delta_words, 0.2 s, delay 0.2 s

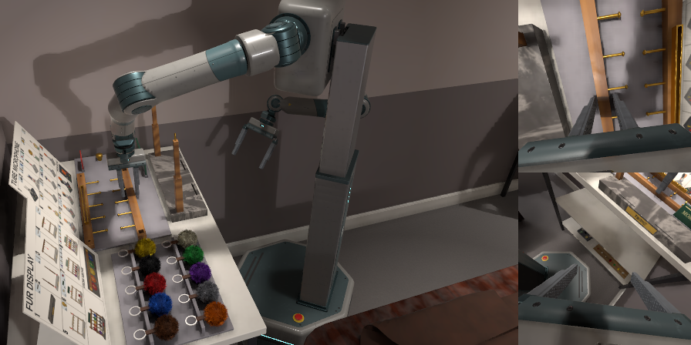R 1 1013 1659, -41 80 -44, -84 -14 52, 128. L -431 1011 1390, -1 100 0, -93 -1 -36, 40. Base. Camera 1828, 3 54 84, 100 -5 0

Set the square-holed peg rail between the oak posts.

R right 0 L down 15 tipaway 0 B500500500
